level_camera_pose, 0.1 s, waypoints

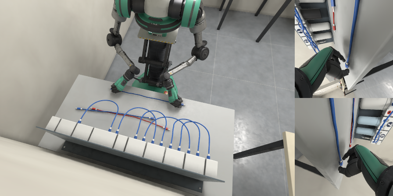R -274 1004 598, -78 60 20, -23 2 -97, 15, tips 15 26 124, 15 68 125, 6 43 74, -10 40 66, -22 39 60. L 209 1003 466, 78 59 -20, 28 -4 96, 15, tips 15 -25 124, 15 -68 126, 6 -43 74, -10 -40 66, -22 -39 60. Base. Camera 1022, -2 89 45, 100 2 0
R431751399422560520477502403015t500500500i500500500m500500500r500500500l500500500 L552751367578559480528496596015t500500500i500500500m500500500r500500500l500500500 B500500500

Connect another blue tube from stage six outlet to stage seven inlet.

R431752399422559520477502403015t501500500i500500501r500500499 L552752367578560480528496596016i499500500r500499500 B501500500
